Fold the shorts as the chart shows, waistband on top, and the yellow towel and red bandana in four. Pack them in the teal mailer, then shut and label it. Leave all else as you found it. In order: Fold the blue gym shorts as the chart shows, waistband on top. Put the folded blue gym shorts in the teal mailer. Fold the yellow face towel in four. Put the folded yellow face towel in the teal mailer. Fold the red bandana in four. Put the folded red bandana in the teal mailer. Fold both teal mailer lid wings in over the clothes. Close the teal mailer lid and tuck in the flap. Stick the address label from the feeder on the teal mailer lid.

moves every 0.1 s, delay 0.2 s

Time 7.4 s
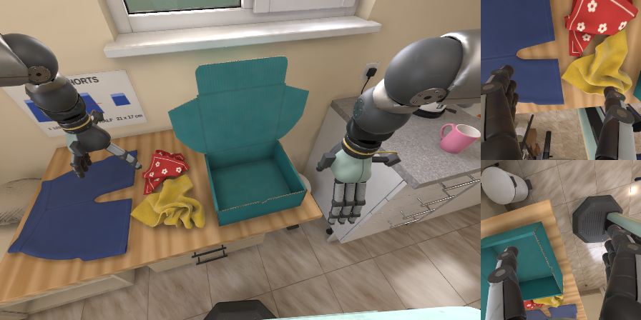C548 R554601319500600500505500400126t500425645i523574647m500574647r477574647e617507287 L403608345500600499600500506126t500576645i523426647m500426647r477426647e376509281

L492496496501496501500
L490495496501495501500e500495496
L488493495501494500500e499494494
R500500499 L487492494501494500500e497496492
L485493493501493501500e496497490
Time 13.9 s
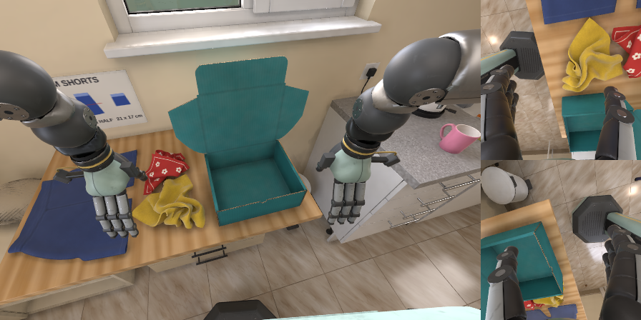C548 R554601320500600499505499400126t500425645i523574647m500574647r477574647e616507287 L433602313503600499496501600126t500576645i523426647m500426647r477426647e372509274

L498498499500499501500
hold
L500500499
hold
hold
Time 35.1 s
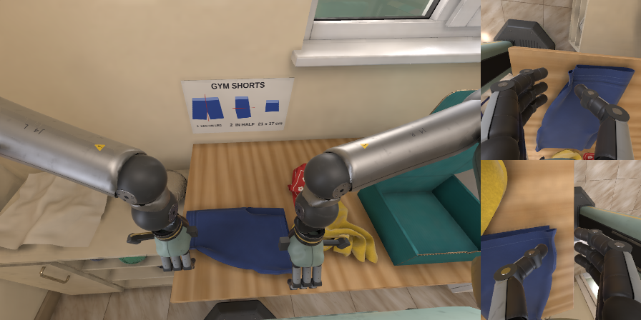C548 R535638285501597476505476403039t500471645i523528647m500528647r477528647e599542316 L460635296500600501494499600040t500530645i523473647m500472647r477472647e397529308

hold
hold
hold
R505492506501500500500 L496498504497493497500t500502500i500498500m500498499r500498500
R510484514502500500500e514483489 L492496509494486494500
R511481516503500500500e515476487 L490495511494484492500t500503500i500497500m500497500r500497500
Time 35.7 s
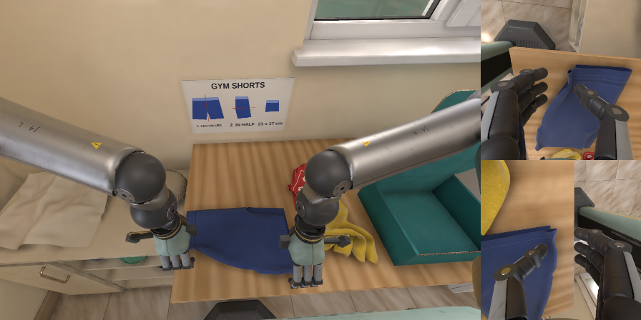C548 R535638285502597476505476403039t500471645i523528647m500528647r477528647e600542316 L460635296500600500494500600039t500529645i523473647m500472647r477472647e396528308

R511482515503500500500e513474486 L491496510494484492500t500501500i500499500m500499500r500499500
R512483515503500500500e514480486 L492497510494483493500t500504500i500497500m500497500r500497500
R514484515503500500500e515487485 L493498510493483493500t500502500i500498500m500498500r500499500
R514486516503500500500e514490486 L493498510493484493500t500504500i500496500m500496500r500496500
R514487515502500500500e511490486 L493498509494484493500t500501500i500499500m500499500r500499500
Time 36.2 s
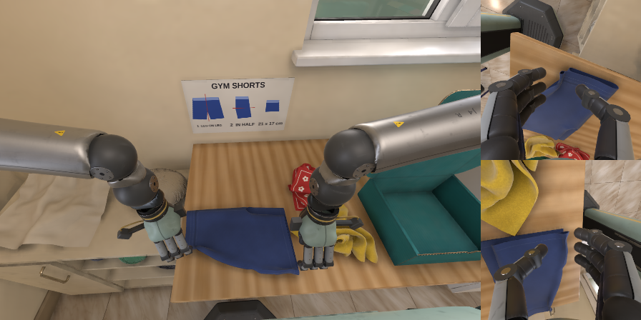C548 R541629294501598481505481402039t500471645i523528647m500528647r477528647e608531308 L456634302515598491466514593044t500532645i523470647m500470647r477470647e379532296

R514488515503500500500e511491486 L493499509494484493500t500504500i500496500m500496500r500495500
R515489514503500500500e513493485 L494499509494483492500t500502500i500499500m500499500r500499500
R515490514503500500500e510491486 L495499508494483492500t500505500i500495500m500495500r500495500
R515491514503500500500e508488486 L496499508494484493500t500502500i500499500m500499500r500499500
R516491514503500500500e509492486 L496500508494484493500t500505500i500496500m500496500r500496500
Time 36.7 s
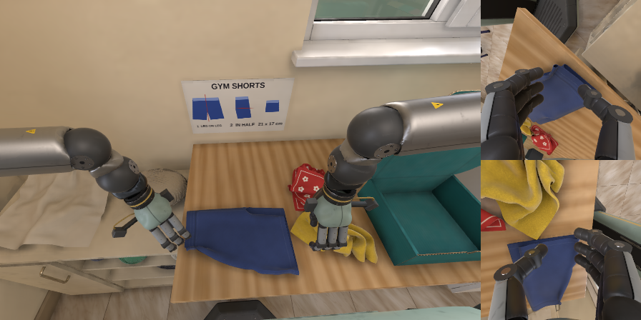C548 R549622303500599486506486401039t500471645i523528647m500528647r477528647e616525299 L452633308532594486442531575051t500535645i523466647m500466647r477466647e368537285

R517492514503500500500 L497500508494484493500t500502500i500499500m500499500r500499500
R518492514504500500500 L498501507494484493500t500505500i500495500m500495500r500495500
R518492514504500499500 L498503507494484493500t500501500i500498500m500498500r500499500
R518493513503500499500 L498506508494484493500t500504500i500495500m500495500r500495500
R518494513503500500500 L498509508495485493500t500501500i500499500m500499500r500499500
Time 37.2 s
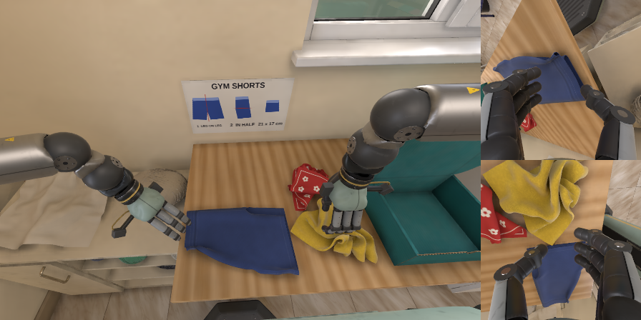C548 R558618311500600492506492401039t500471645i523528647m500528647r477528647e622523291 L451633313548587487428548550059t500539645i523463647m500463647r477463647e362543276

R519495513503500500500 L498512507495485493500t500505500i500496500m500496500r500495500
R520495512503500500500 L498513507494485493500t500502500i500499500m500499500r500499500
R519496511504500500500 L499513506494485493500t500505500i500496500m500496500r500496500
R519497511 L499514505494484493500t500501500i500499500m500499500r500499500
R512498506502500500500 L499514503495484493500t500504500i500495500m500495500r500496500
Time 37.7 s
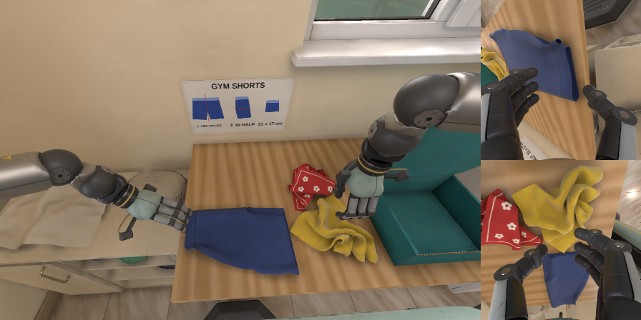C548 R568615319500600497506497400039t500471645i523528647m500528647r477528647e628526283 L450639317562578494424562522067t500543645i523459647m500459647r477458647e359549270

R504499502 L499514501495486494500t500504500r500496500
L499514500497491496500m500496500
L500513500e502503505
Re497495502 L501514499
L502514500
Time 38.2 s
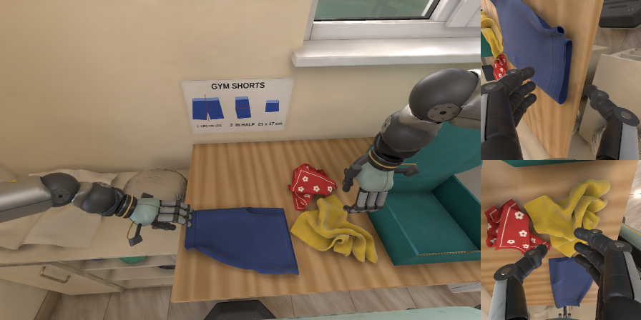C548 R574614322499600500506500400039t500471645i523528647m500528647r477528647e631528280 L450647320571571504429571496076t500547645i523454647m500454647r477454647e357555266

L502514499
L502513499
L501508499
hold
hold
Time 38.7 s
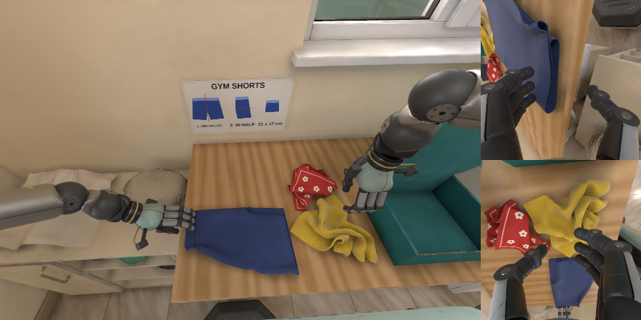C548 R573614322500600500506500400039t500471645i523528647m500528647r477528647e631527280 L451655320571570504430571496077t500548645i523454647m500453647r477453647e359558270

Re498503501 L500503499e500506501
L500507499
L501508499
L501507500
L501505499
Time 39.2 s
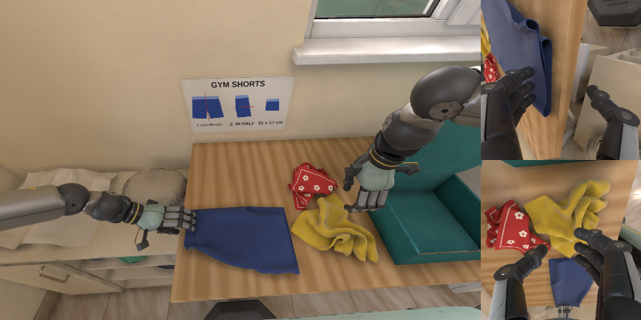C548 R574613322500600500506500400039t500471645i523528647m500528647r477528647e631526279 L451656320571571504430571496077t500548645i523454647m500453647r477453647e359558270

L500503499t500498500i500501500m500502500r500502500
L498501499t500497500i500501500m500502500r500501500
L497500498t500491500i500504500m500505500r500504500
L495499498t500497500i500503500m500503500r500503500
L492499498t500497500i500505500m500505500r500505500
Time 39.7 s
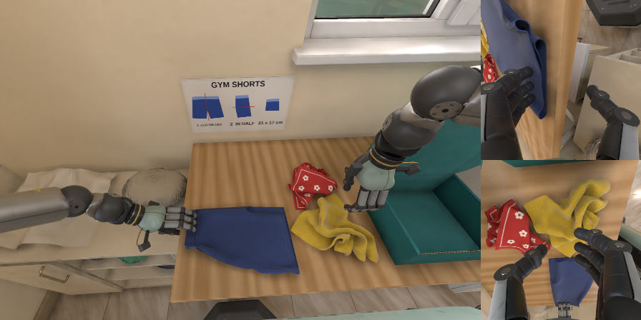C548 R573613322500600500506500400039t500471645i523528647m500528647r477528647e631526280 L451657320571570504430571496077t500547645i523452647m500452646r477452647e360559271

L491499499t500498500i500505500m500505500r500505500
L491498499t500496500i500505500m500505500r500505500
L490498499t500496500i500505500m500505500r500505500
L490498499t500495500i500506500m500505500r500506500
L491498498t500496500m500505500
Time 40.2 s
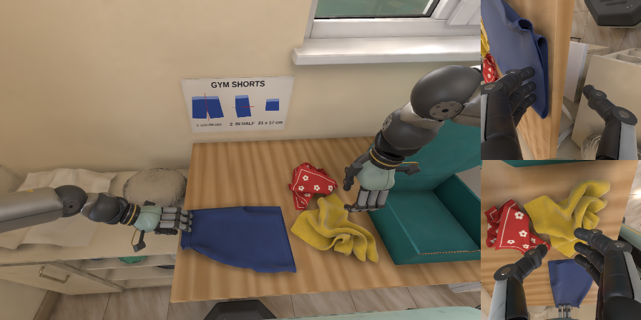C548 R573613322500600500506500400039t500471645i523528647m500528647r477528647e630526280 L448657320571570504430571496069t500542645i523455647m500456646r477455647e358558268

L493498498t500495500i500506500m500506500r500506500
L494498499t500496500
L496498499t500495500i500506500m500506500r500506500
L498498499t500495500i500509500r500509500
L499498499i500505500m500505500r500505500
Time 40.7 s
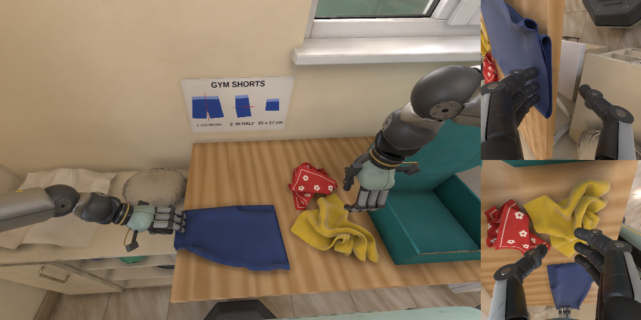C548 R573613322500600500506500400039t500471645i523528647m500528647r477528647e630526280 L443656319571570504430571496058t500536645i523460647m500461647r477460647e357558266

Li500505500m500505500r500505500
L500499499i500505500m500505500r500505500
Lm500505500
Lt500498500i500501500m500501500r500501500
Lt500492498i500504499m500504499r500504499
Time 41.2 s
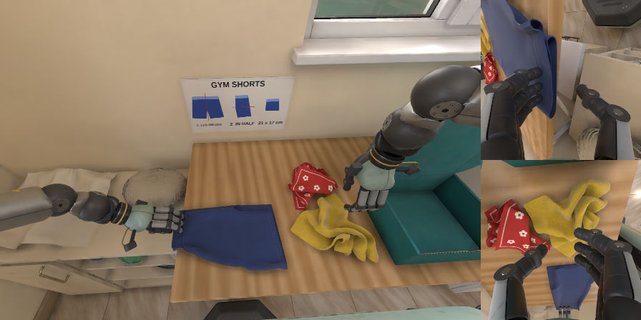C548 R573613322500600500506500400039t500471645i523528647m500528647r477528647e630526280 L443655319571570504430571496048t500532645i523465647m500466647r477466647e357557265

L499499499t500497500m500503500
L499498499t500497501i500506500m500505500r500506500
L500498499t500499501i500505500m500505500r500505500
L501498499t500497500i500505500m500505500r500505500
L501498500t500496500i500506500m500505500r500506500
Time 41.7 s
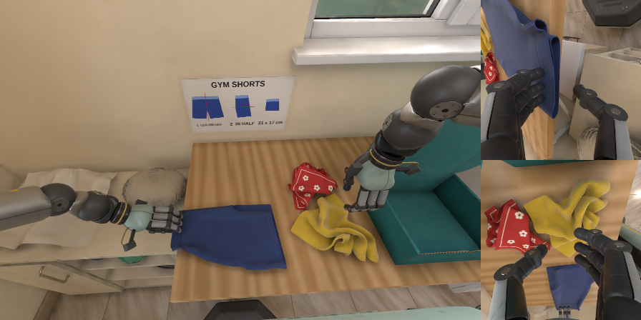C548 R573613322500600500506500400039t500471645i523528647m500528647r477528647e631526280 L443654319571570504430571496041t500527645i523469647m500469647r477469647e357557265

L500498500t500495500i500506500m500506500r500506500
L501498499i500506500m500506500r500506500
L502498499t500495500i500506500m500506500r500506500
L502498499t500496500i500506499m500506499r500506499
L502497499t500495500i500507499m500506499r500507499
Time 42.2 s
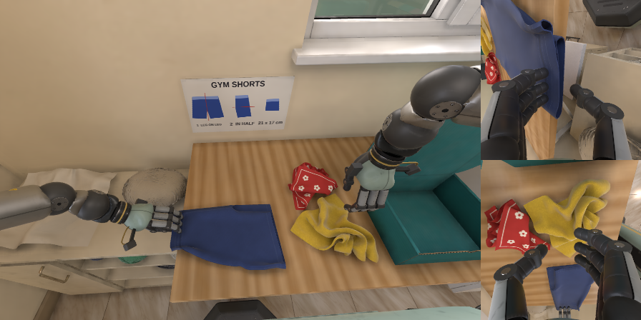C548 R573613322500600500506500400039t500471645i523528647m500528647r477528647e630526280 L443653319571570504430571496030t500522645i523474647m500474647r477474647e357557265

L502497499t500496500i500507499m500506499r500507499
L502497499t500495500m500507500
L502497500t500495500i500505500m500505500r500505500
L502497500t500495500i500505500m500505500r500505500
L502497499i500505500m500506500r500505500
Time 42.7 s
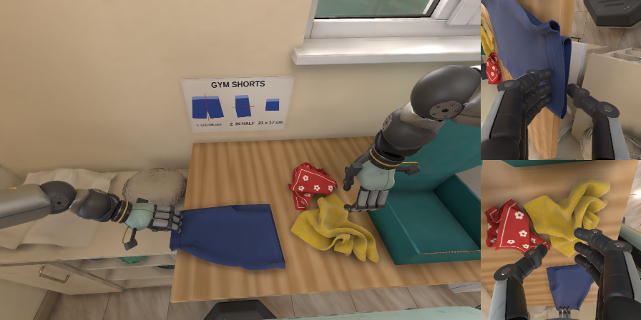C548 R573613322500600500506500400039t500471645i523528647m500528647r477528647e631526280 L445652319571570504430571496017t500516645i523481647m500481647r477481647e357556264

L502497499i500506500m500506500r500506500
Li500506500m500506500r500506500
Lt500492497i500504498m500505498r500504498
Lt500482492i500509496m500510496r500509496
Lt500474486i500513494m500514493r500513494
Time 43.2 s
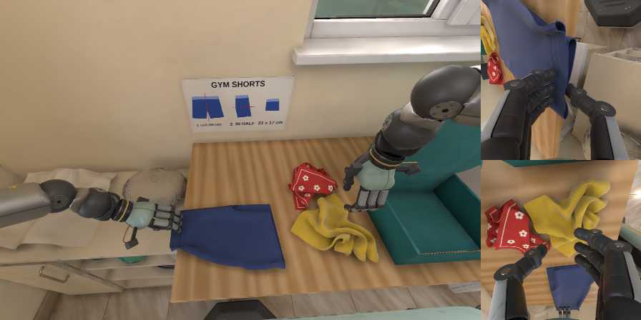C548 R573613322500600500506500400039t500471645i523528647m500528647r477528647e631526280 L445651320571570504430571496008t500513645i523487647m500487648r477487647e357556265

L499499499t500476486i500513494m500515493r500513494
Lr500511495
Li500508497
Lr500508497
hold
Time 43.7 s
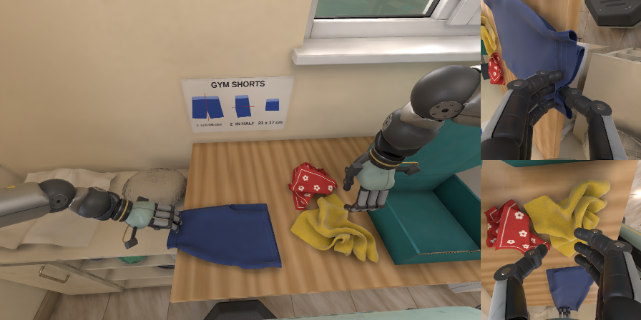C548 R573613322500600500506500400039t500471645i523528647m500528647r477528647e630526280 L445650320571570504430571496002t500505643i523495643m500485647r477494644e357556264

Lm500518494
hold
L500500499
L500496499500500501500
L501491499500500502500
L502487499500500503500t500480488m500518493r500507497
L503485499500500503500i500505498
L505483500499500505500i500505498m500519493
L507481500499500507500e503488508
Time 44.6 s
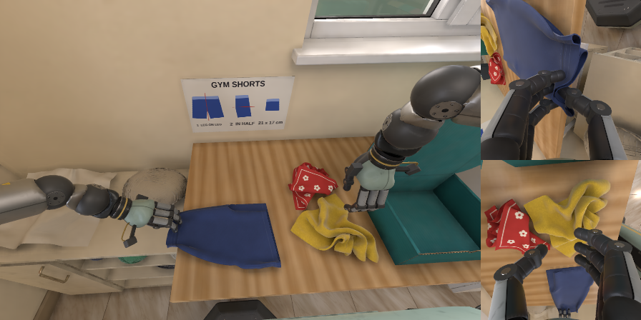C548 R573613322500600500506500400039t500471645i523528647m500528647r477528647e631526279 L446647319569572504428569496002t500504642i523497643m500485647r477497643e356555263

L510479500499500507500e504487511
L512477501499499507500e504487513
L515477501500499508500r500503499
L517478501500500508500
L517481501499500507500
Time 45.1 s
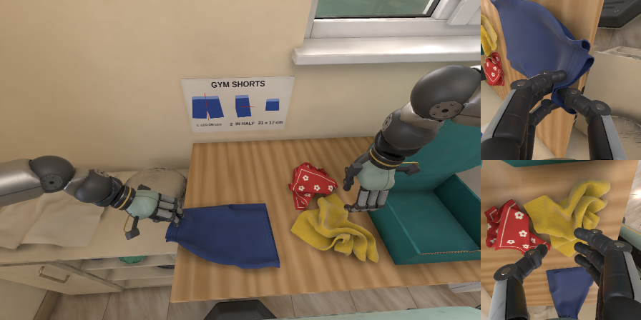C548 R573613322500600500506500400039t500471645i523528647m500528647r477528647e631526279 L450637320560580504421561494002t500504642i523499642m500484647r477499642e357549267

L518483502499500507500t500480488
L520485502499499509500r500502499
L522487502499499510500m500520492
L525487503499499510500i500504498m500521492r500502499
L527488503499499510500
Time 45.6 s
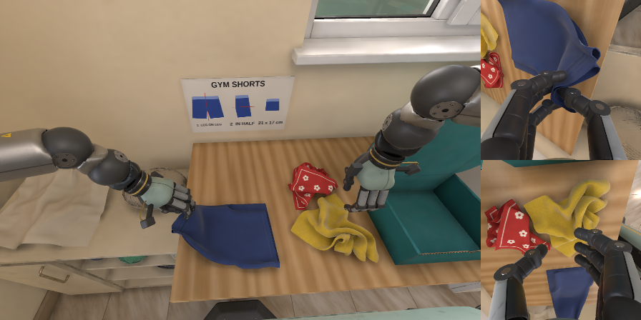C548 R573613322500600500506500400039t500471645i523528647m500528647r477528647e631526279 L459627321548588503412548493002t500503642i523499642m500484648r477501642e364542280

L529490503499499510500e541478539
L529492502499499510500i500503499e546479537
L529493502499499511500e548481534
L528495503499499510500e551485530
L527499503499499510500e550488526
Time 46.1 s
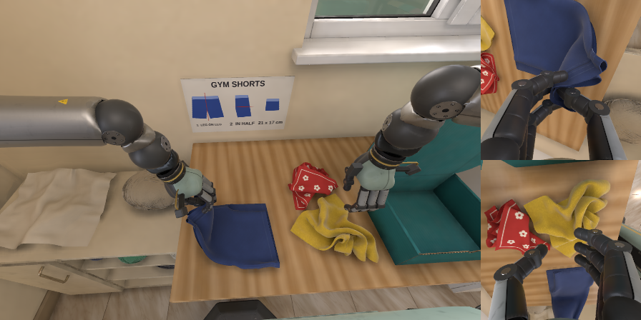C548 R573613322500600500506500400039t500471645i523528647m500528647r477528647e630526279 L474622323530595503405530491001t500503642i523501642m500483648r477501641e384531300

L527502502499499509500e551491522
L528505502499499509500
L527507502499499510500
L526510502499498510500
L525511502499498509500m500522492r500502500
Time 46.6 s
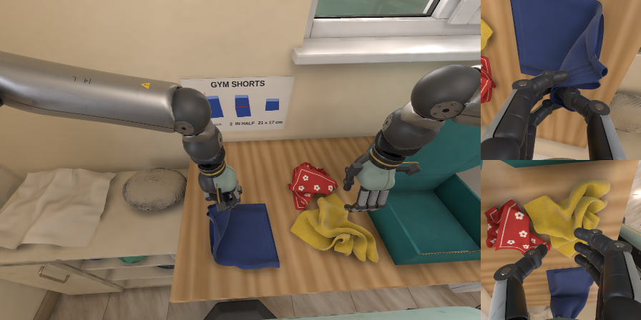C548 R573612322500600500506500400039t500471645i523528647m500528647r477528647e630526279 L489622325511599501401511488001t500502642i523501642m500483648r477501641e412524314

L523511502499499509500
L520512502499499509500e552498501
L518512501500499507500t500481488r500502499e547494497
L516512501500500506500i500503499e540501497
L514514501499500506500t500481488e536511498
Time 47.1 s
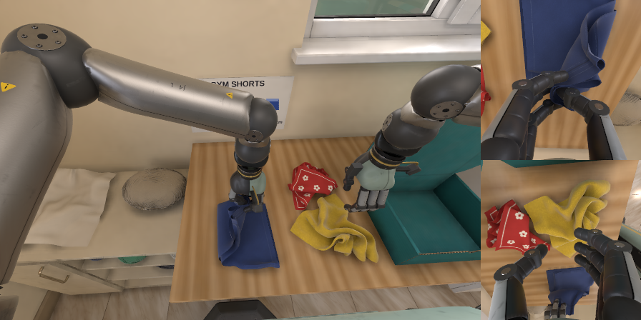C548 R573612322500600500506500400039t500471645i523528647m500528647r477528647e630526279 L502629327493600498401492486001t500502642i523501642m500483648r477502642e441525318

L513515502500500505500e533513497
L513517501500499505500e532514496
L512518501500499505500e532516495
L510519500499500505500m500523491e531517494
L508518500499500505500
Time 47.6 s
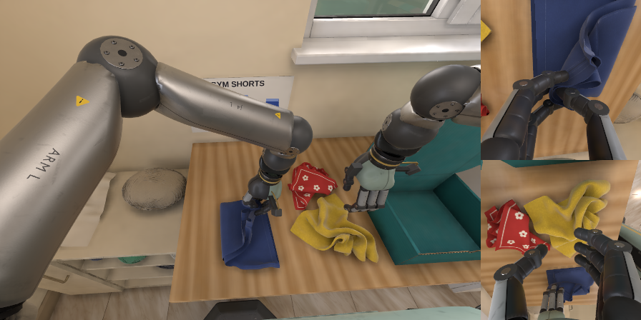C548 R573613322500600500506500400039t500471645i523528647m500528647r477528647e630526279 L510637328481598497403481485001t500501642i523502642m500483648r477503641e460529316

L504511500
hold
L499499499501500500500
L499499499
hold
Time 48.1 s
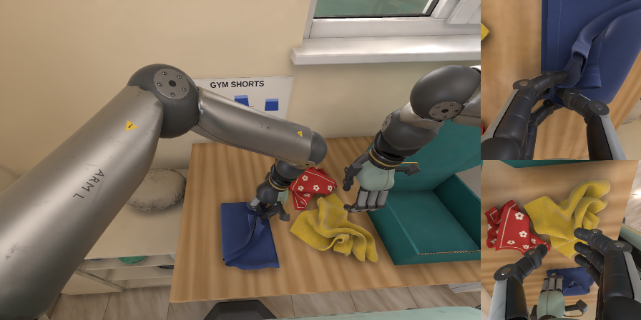C548 R573613322499600500506500400039t500471645i523528647m500528647r477528647e629526279 L514644329475597496405475485001t500501642i523502642m500483648r477503641e470536314

hold
hold
L498500499
hold
hold
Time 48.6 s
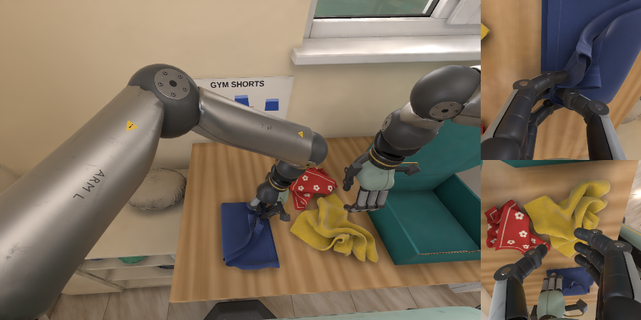C548 R573613322500600500506500400039t500471645i523528647m500528647r477528647e630526279 L514644329475597496405474484001t500501642i523502642m500483648r477503641e471536314

hold
L500500499
L502499499t500486491i500501500m500521493r500499501
L502499499500500499500t500499499i500493503m500513496r500492504
L502499499t500507502i500490504m500509498r500489505
L502499499500500499500t500513503i500486504m500505498r500485504
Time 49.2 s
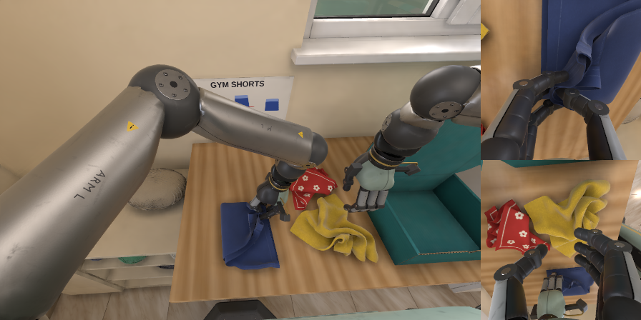C548 R573613322500600500506500400039t500471645i523528647m500528647r477528647e630526279 L514645329475597496405474484001t500501642i523502642m500483648r477503641e471536314

L503498499500500499500t500510503i500490503m500508497r500490503
L503498499500500499500t500512502i500490502m500504497r500489502
L502499499500500499500i500497501m500503498r500497501
L502499499t500510500i500497500m500498499r500496500
L502499500501500499500t500503500i500500499m500497501r500500499
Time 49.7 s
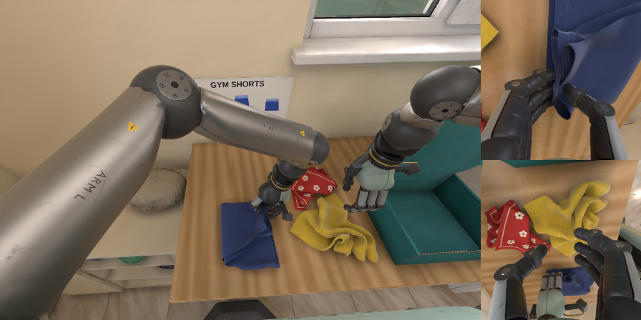C548 R573613322500600500506500400039t500471645i523528647m500528647r477528647e630526279 L516644329476597496404476484006t500513645i523488647m500489646r477488647e471536313

L502499500t500502500i500496500m500493501r500497500
L502498499500500499500t500499500i500497500m500495501r500498500
L502498499t500503499i500494500m500493500r500494500
L502499500500500499500t500500499i500498500m500498500r500498500
L502499499t500503500i500496500m500495500r500495500
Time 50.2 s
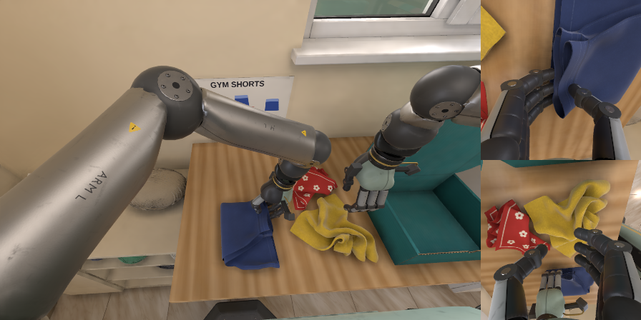C548 R573613322500600500506500400039t500471645i523528647m500528647r477528647e630526279 L518644329478597497404477484018t500520645i523484647m500484646r477484647e472536313

L502499499500500499500t500506500i500494500m500493500r500494500
Lt500510500i500490500m500490500r500490500
L499499499501500499500
hold
hold
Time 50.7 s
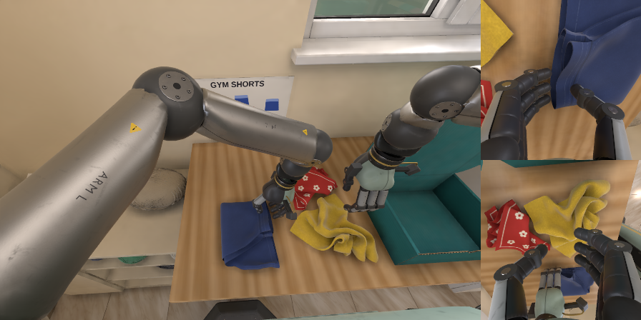C548 R573613322500600500506500400039t500471645i523528647m500528647r477528647e630526279 L519644329479598496404479485032t500525645i523476647m500476646r477476647e472536313

L499499499
L499496499
L498488499500501498500
L498482498500501496500
L497480498501501495500
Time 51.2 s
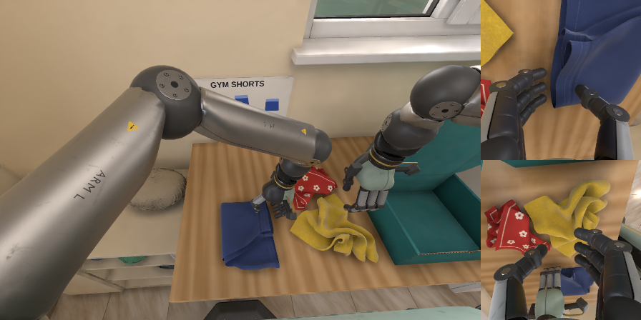C548 R573613322500600500506500400039t500471645i523528647m500528647r477528647e630526279 L519643329480598497403479484042t500530645i523471647m500471647r477471647e471536313

L496480498501502495500
L495482497500502495500
L494483497500501496500
L490484496501501497500
L484484495501501497500e479487501
